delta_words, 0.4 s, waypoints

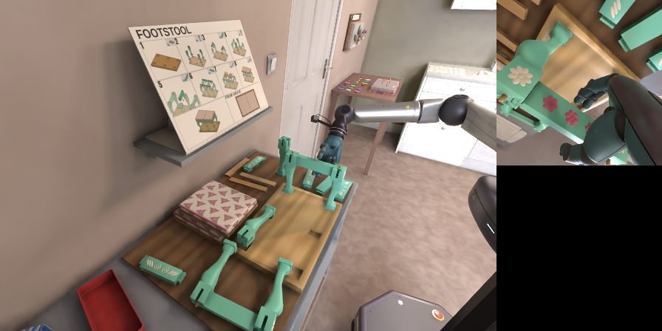R 252 473 726, -52 7 -85, 2 100 7, 59, tips 15 10 124, 23 83 126, 7 84 125, -10 40 62, -22 39 56. Base. Camera 659, 1 55 84, 100 -1 0

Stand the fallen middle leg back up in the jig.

R right 2 away 4 close 1t500500500i501500500m500499500r500500504l501500503
